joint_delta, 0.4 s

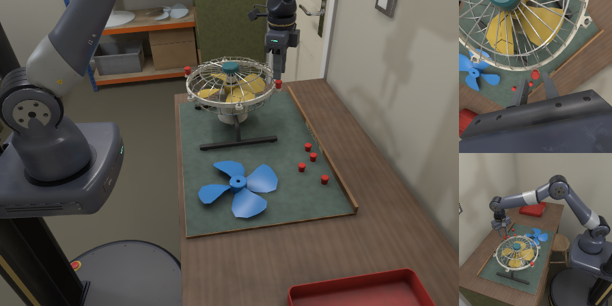R joints -22 52 50 0 78 45, 607 225 1033, 0 0 -100, 39 92 0, 31. Torso joints 553. Base. Camera 474 -633 1465, -1 77 -64, 100 -2 -4

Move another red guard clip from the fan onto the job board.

R501510512500478499500
